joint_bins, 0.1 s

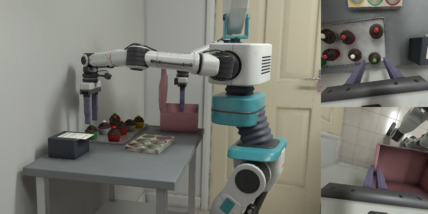R joints 117 50 -124 113 -79 72 -146, 423 -241 80, 1 0 -100, -37 93 0, 9. L joints 97 32 -104 54 -79 86 -144, 608 308 88, 0 0 -100, -28 96 0, 68. Torso joints 333. Base. Camera -401 1574 418, 46 -87 -17, -88 -47 1

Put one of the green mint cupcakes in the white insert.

128 128 128 128 128 128 128 12 123 128 128 127 127 123 128 128 128 128 128 128
